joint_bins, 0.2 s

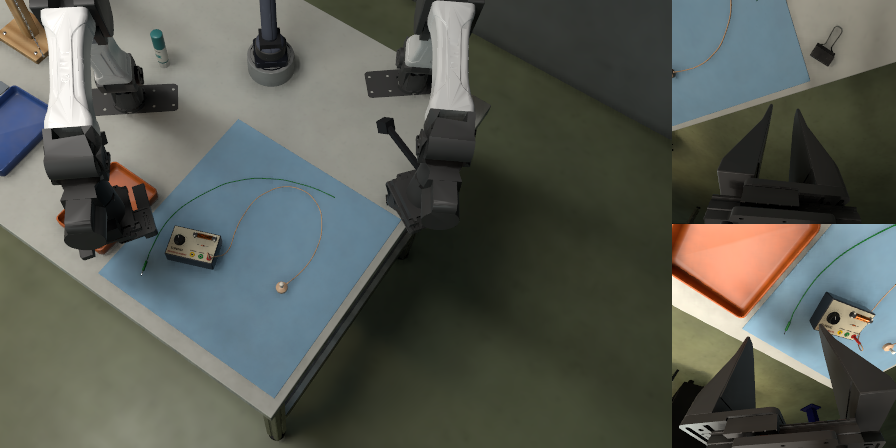R joints 0 18 86 72 84 -13, 388 -288 104, 6 11 -99, -24 97 9, 75. L joints 10 25 74 78 82 26, 402 197 118, 2 -14 -99, -26 95 -14, 26. Camera 941 -39 1181, -42 10 -90, 12 99 6

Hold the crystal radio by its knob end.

128 117 144 113 117 107 255 139 134 123 124 116 165 87
